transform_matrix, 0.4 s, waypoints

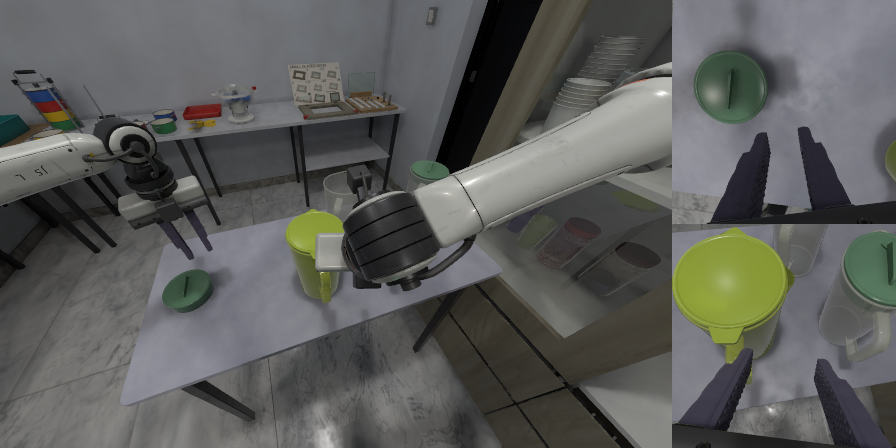R 421 -33 1000, 55 4 -84, 3 -100 -2, 64. L 498 325 945, 0 -2 -100, 60 -80 1, 30. Base. Head 0 43. Camera 153 0 1349, 73 0 -68, 0 -100 0
right matrix: 0.835 0.034 0.549 0.421 0.016 -0.999 0.038 -0.033 0.550 -0.023 -0.835 1.000; gripper: 0.064
left matrix: 0.802 0.597 0.000 0.498 0.597 -0.802 -0.017 0.325 -0.010 0.014 -1.000 0.945; gripper: 0.030
base: 0.000 0.000 0.000
head: 0.001 0.751

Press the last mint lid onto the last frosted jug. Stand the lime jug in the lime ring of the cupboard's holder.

right matrix: 0.699 0.224 0.680 0.374 0.157 -0.975 0.160 0.012 0.698 -0.005 -0.716 0.948
left matrix: 0.936 0.352 0.006 0.488 0.352 -0.936 -0.009 0.408 0.003 0.010 -1.000 0.865
